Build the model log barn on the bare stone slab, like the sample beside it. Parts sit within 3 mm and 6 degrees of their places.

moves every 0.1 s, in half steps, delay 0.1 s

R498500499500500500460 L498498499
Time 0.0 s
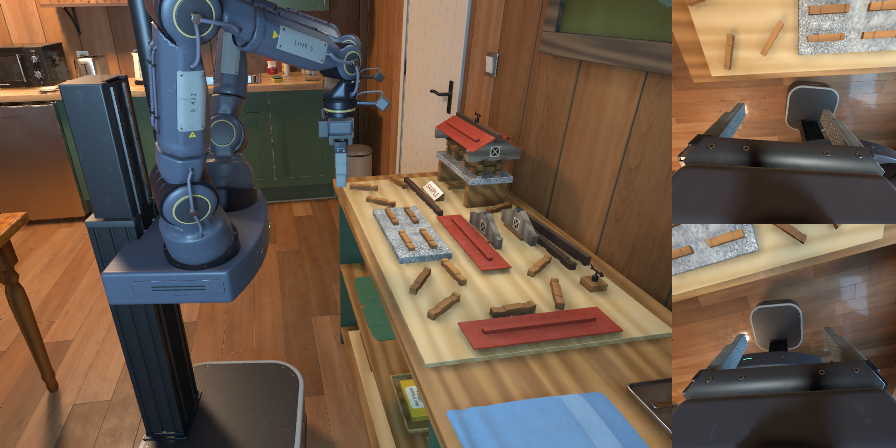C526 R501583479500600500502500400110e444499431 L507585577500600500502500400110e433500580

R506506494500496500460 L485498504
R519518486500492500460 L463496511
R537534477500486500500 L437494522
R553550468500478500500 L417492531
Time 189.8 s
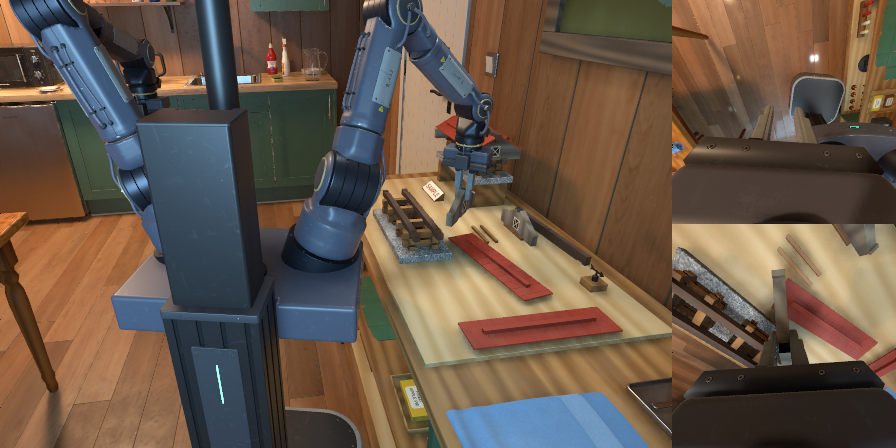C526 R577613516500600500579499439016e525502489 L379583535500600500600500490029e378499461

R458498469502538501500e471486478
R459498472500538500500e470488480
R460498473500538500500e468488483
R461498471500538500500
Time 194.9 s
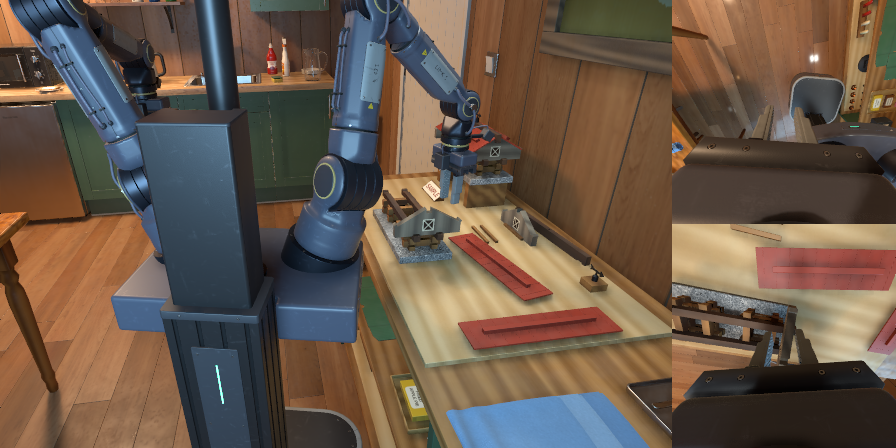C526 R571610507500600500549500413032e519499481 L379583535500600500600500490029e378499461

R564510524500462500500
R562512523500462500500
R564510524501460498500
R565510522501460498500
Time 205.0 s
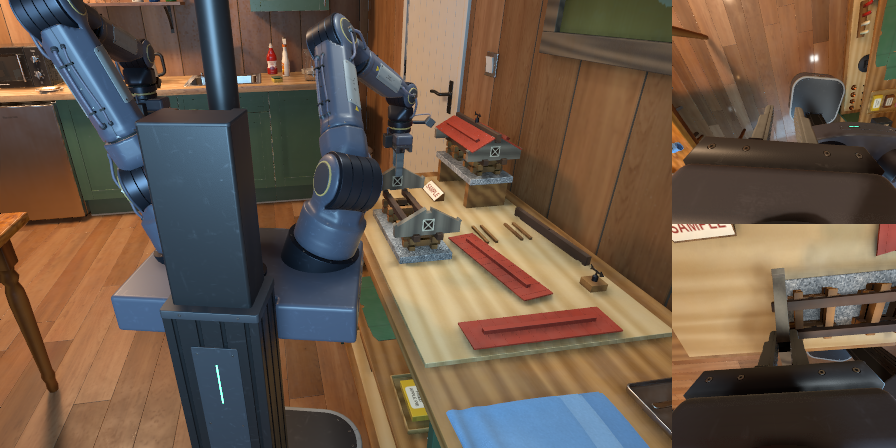C526 R543615567500600500516500401016e497518517 L379583535500600500600500490029e378499461

R504506498
R506512499
R504514498
R501512498
R501508498
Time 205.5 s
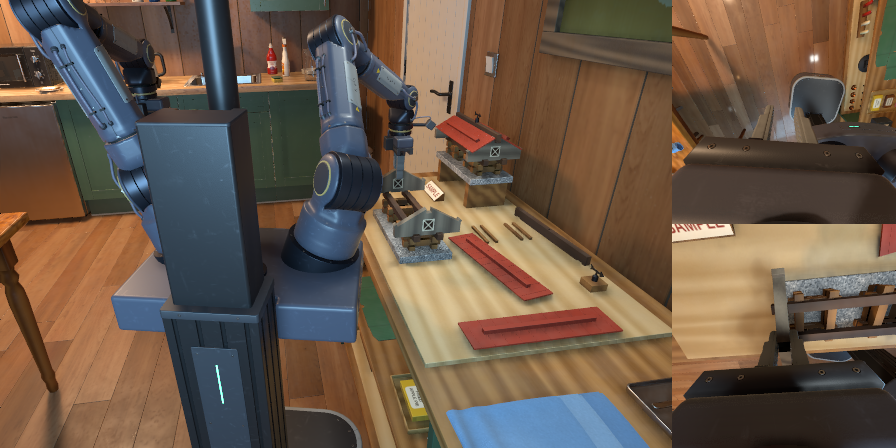C526 R544617567500600500516500401016e498519518 L379583535500600500600500490029e378499461

R501504498
hold
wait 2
R499506497
hold
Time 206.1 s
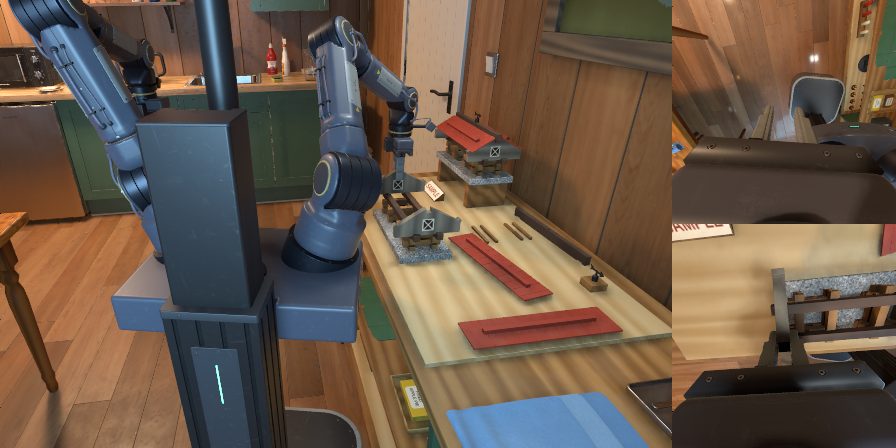C526 R544618567500600500516500401016e498519518 L379584535500600500600500490029e378499461

hold
hold
R501498498
R501494498
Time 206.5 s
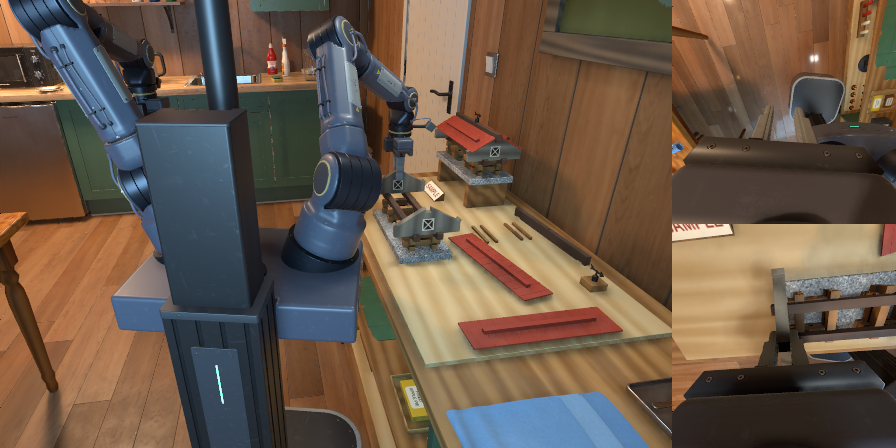C526 R544618567500600500516500401016e498519518 L379584535500600500600500490029e378499461

R499492497
R498494496
R499502497
R499508497
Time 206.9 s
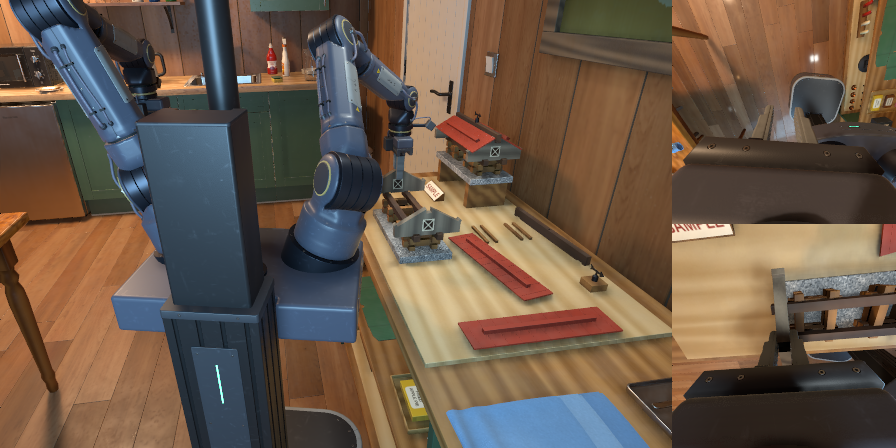C526 R544617567500600500516500401016e498519518 L379583535500600500600500490029e378499461

R501508498
hold
R501500498
hold
hold
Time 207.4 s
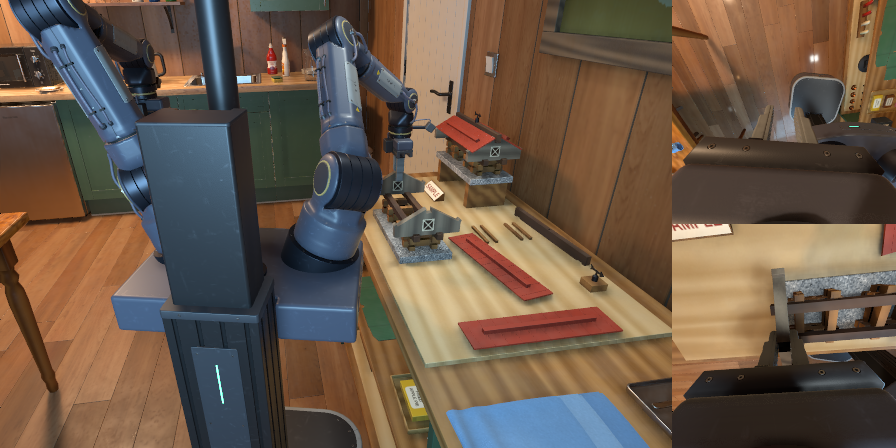C526 R544618567500600500516500401016e498519518 L379583535500600500600500490029e378499461

R499500497500500500513
hold
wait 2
R501500498
hold
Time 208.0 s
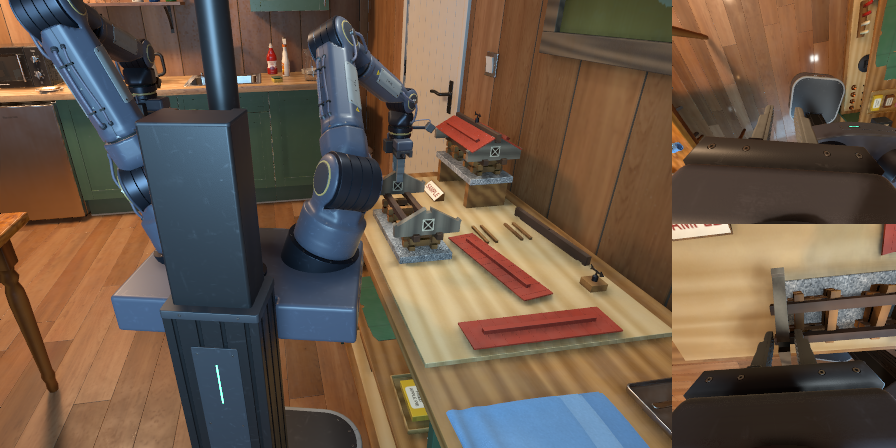C526 R544619567500600500516500401029e498519518 L379583535500600500600500490029e378499461

R501488498
R501468498
R505448496500498500500e495484482
R514436490500494500500e501478477
R533442479500484500500e518476476
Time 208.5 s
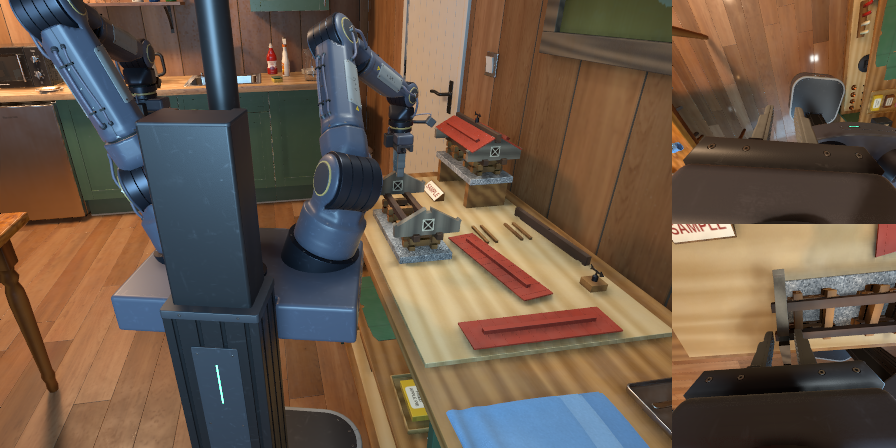C526 R544611567500600500517500401029e497516515 L379583535500600500600500490029e378499461

R558460464500474500500
R576482452500468500500
R584500448500464500500
R586508447500462500500
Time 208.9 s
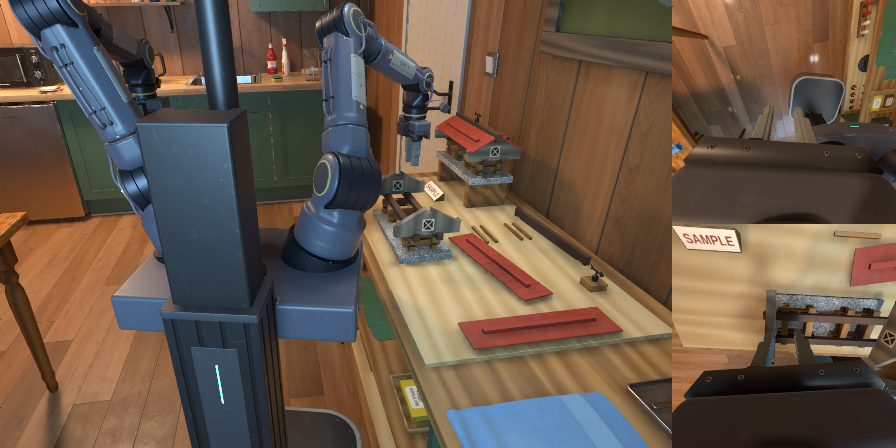C526 R557604559500600500536500407029e508511510 L379583535500600500600500490029e378499461

R589512447500462500500
R587512446500462500500
R586512447500462500500e558508493
R586512447500462500500
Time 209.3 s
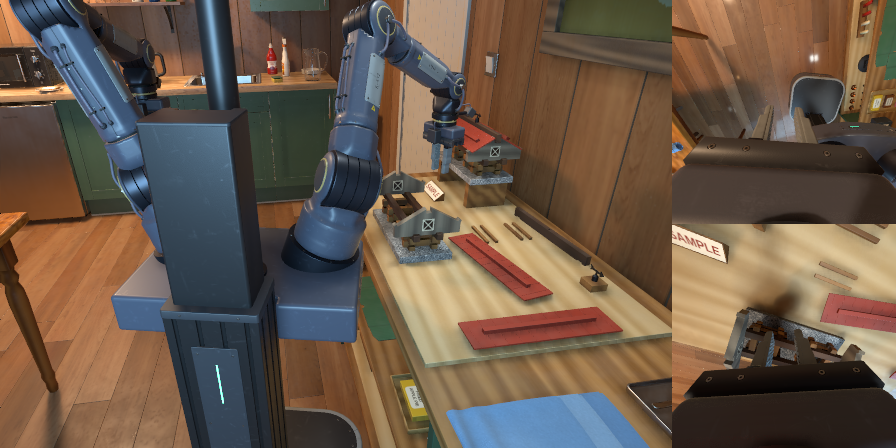C526 R575607548499600500560500420029e522512507 L379583535500600500600500490029e378499461

R586514447501462498500
R589512447501462498500
R586512447500462500500
R587512446498460499500
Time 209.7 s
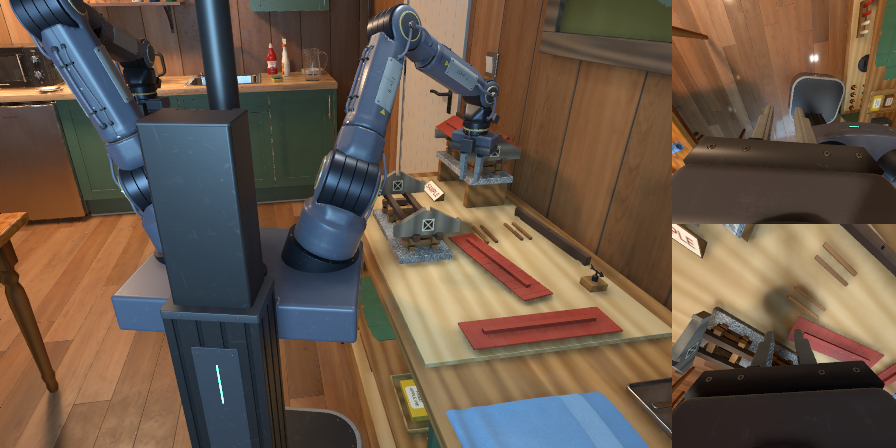C526 R594610538500600500580500440029e535515505 L379583535500600500600500490029e378499461

R585512446501462498500
R585512446501462498500
R586512447500462500500
R587512446500462500500e561540493
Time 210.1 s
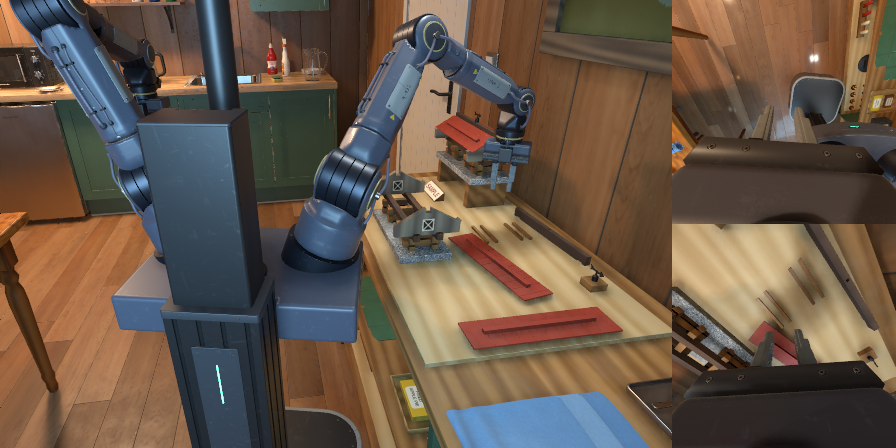C526 R612613526500600500594500465029e548521502 L379583535500600500600500490029e378499461

R586512447501462498500
R584512448501462498500
R587512446501460498500
R586516447500462500500
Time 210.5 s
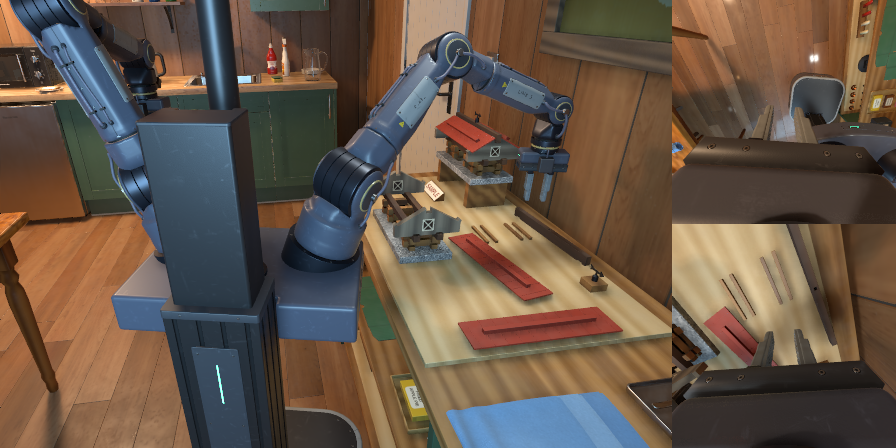C526 R631616516499600500600501492029e561530498 L379583535500600500600500490029e378499461

R582524449500464500500
R571532456501468498500
R552540465501476498500
R536544476499484497500
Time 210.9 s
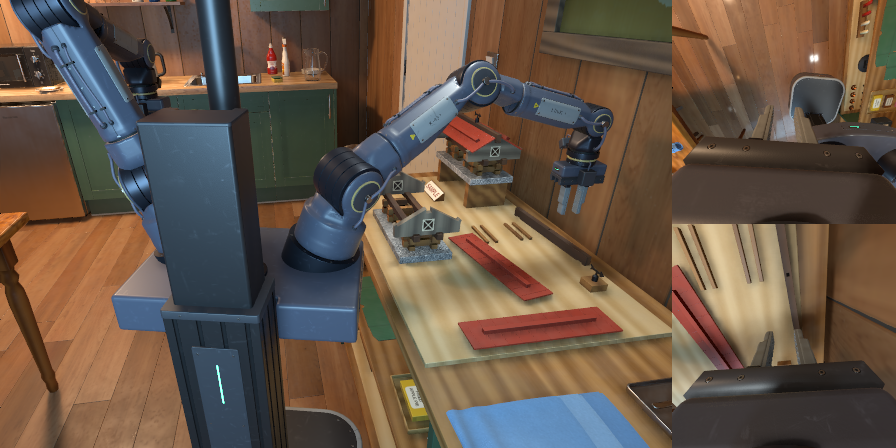C526 R647622506499600500599501516029e574544493 L379583535500600500600500490029e378499461

R519542486499492497500
R506534494501496498500
R499524497
R498520499
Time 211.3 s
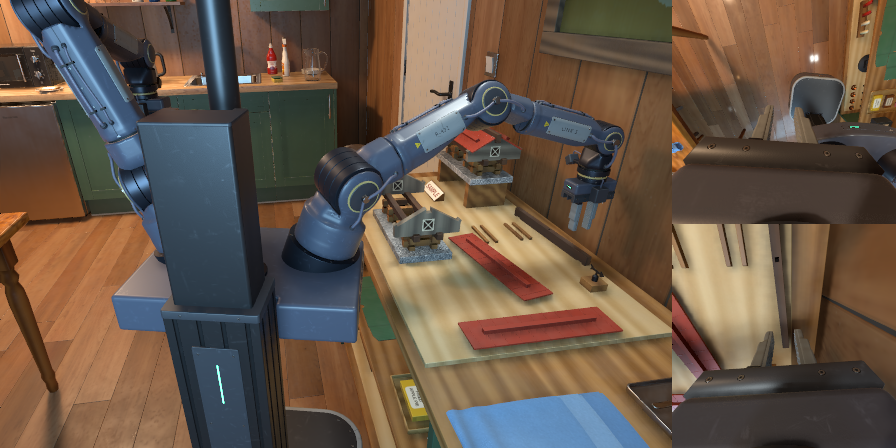C526 R651631504500600500597500522029e577550492 L379583535500600500600500490029e378499461

R498514499
R498510499
R498506499
R497504498
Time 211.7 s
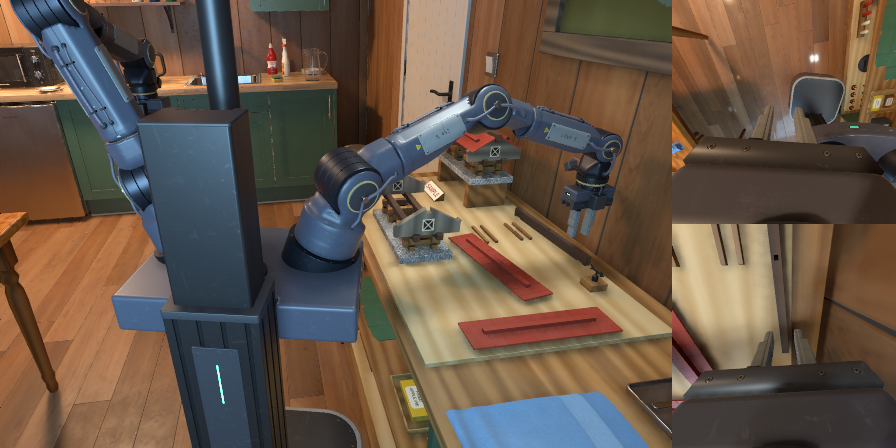C526 R651634504500600500597500522029e577551492 L379583535500600500600500490029e378499461

R497502498
R498500499
hold
hold
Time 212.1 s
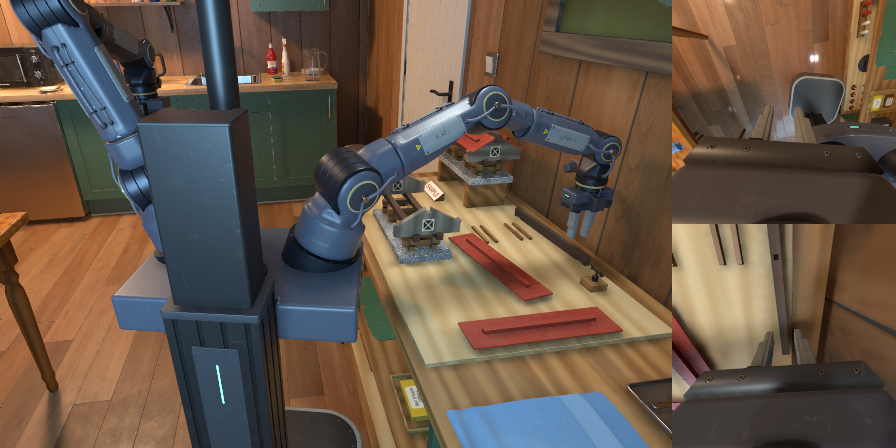C526 R651635504500600500597500522029e577552492 L379583535500600500600500490029e378499461

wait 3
R497496498
hold
R497496498
hold
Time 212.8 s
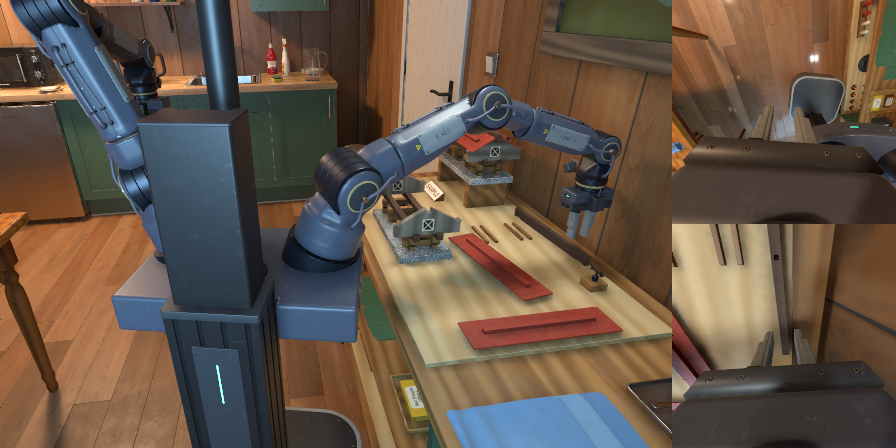C526 R651635504500600500598500522029e577551492 L379583535500600500600500490029e378499461

hold
R492500519
R488504540
R481512567
R478518582
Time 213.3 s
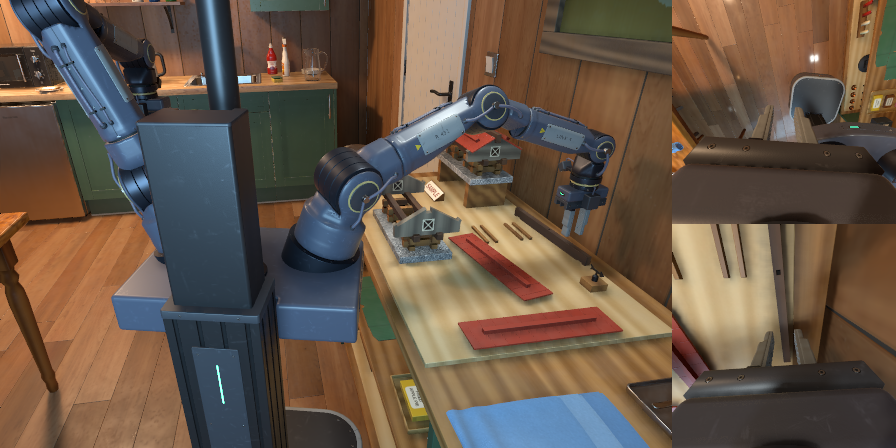C526 R649636511500600500598500522029e576553495 L379583535500600500600500490029e378499461

R477522588e488534543
R478526575e490538539
R486532546500500500500
R493534522
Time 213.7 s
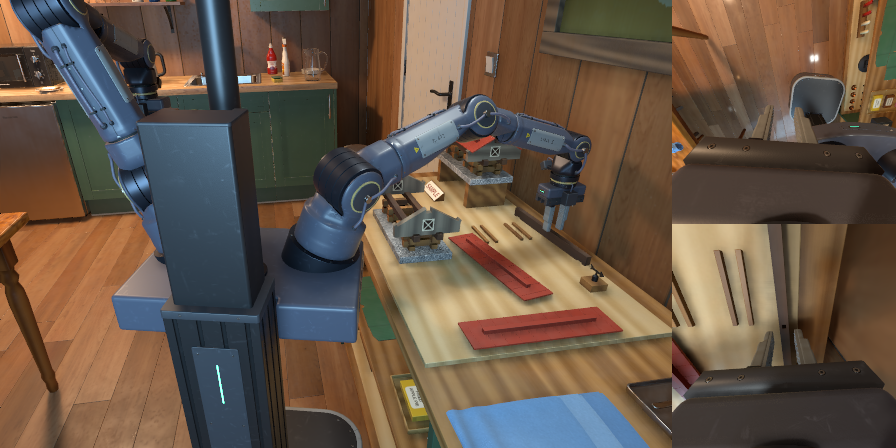C526 R645642527500600500597500522029e574560503 L379583535500600500600500490029e378499461

R498520506
hold
hold
R497498498500500500471
hold
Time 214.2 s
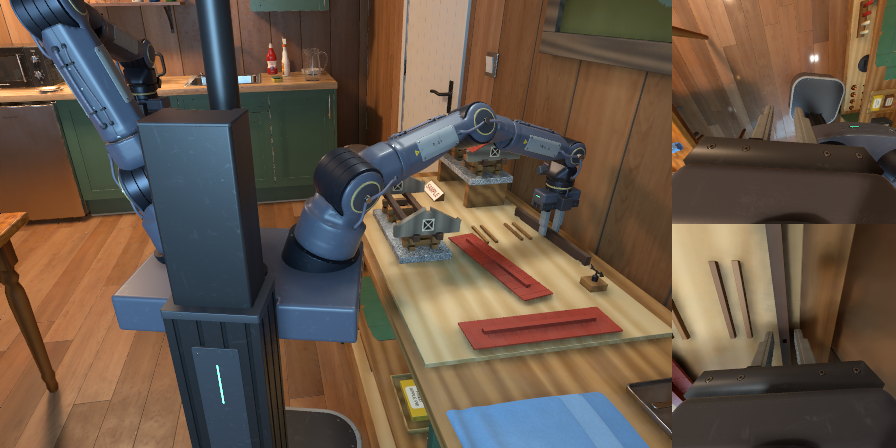C526 R645645528500600500597500522029e574562503 L379583535500600500600500490029e378499461

hold
hold
hold
hold
R497494498
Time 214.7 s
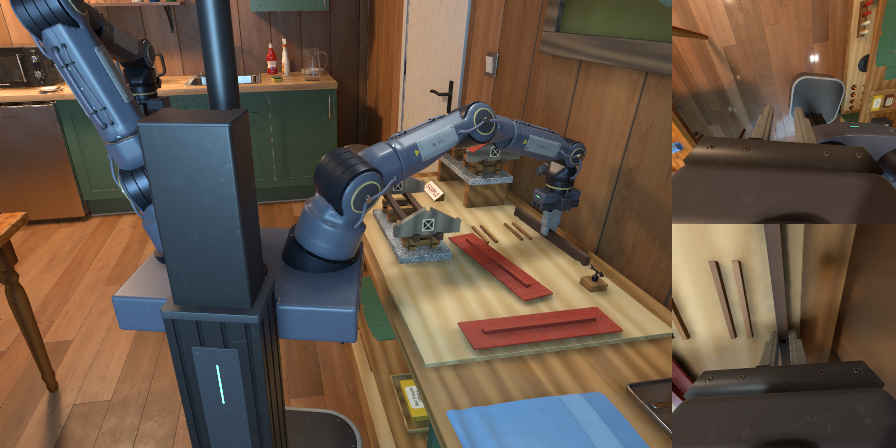C526 R645645528500600500597500522014e574562503 L379583535500600500600500490029e378499461

R488480499
R474464499501500503500
R446456502498500506500
R421456502497502508500
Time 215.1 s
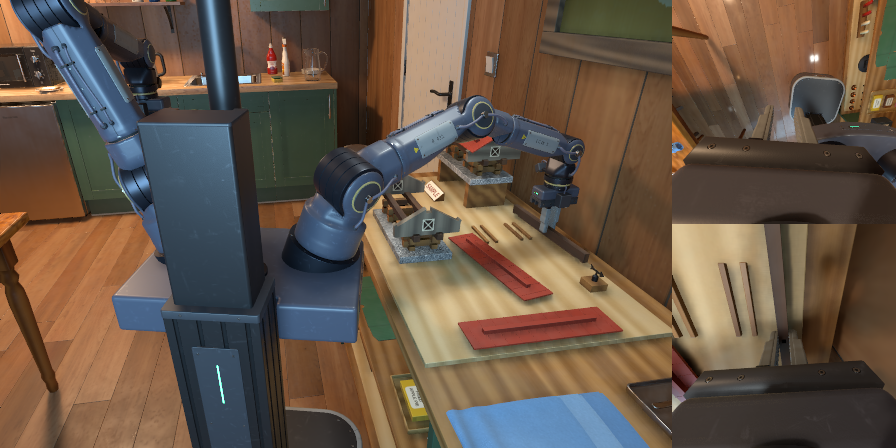C526 R641641528499600500598501522013e571554505 L379583535500600500600500490029e378499461

R402454506498502511500
R396456504497502512500
R393456505497502512500
R392456507498502513500e444430501
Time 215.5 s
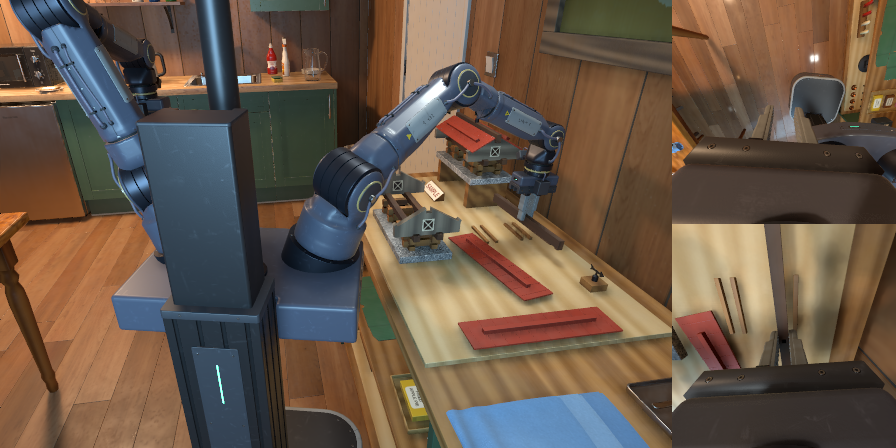C526 R621632529492600498597509521013e559535506 L379583535500600500600500490029e378499461

R393456505497502515500
R390456505495502514500
R391456504497502512500
R393456505498502513500
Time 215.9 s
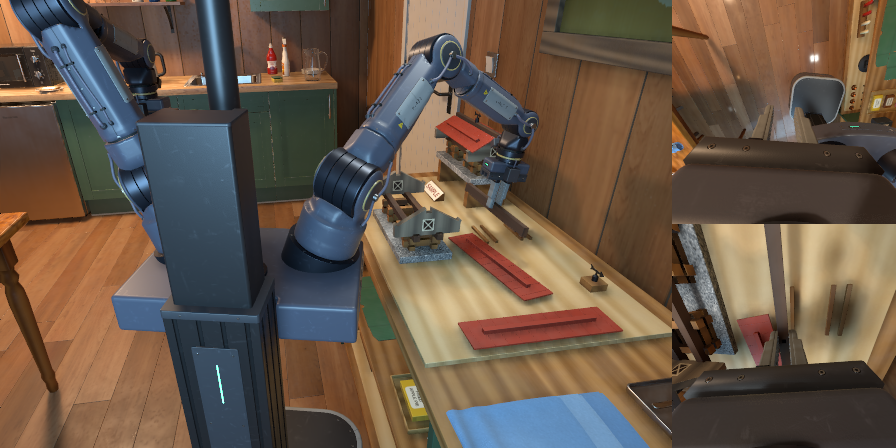C526 R599623531483598496597518519013e548522504 L379583535500600500600500490029e378499461

R392456507498502513500
R392456507497500512500e452454475
R395456506497502512500e455460474
R398458504498502513500e462464470
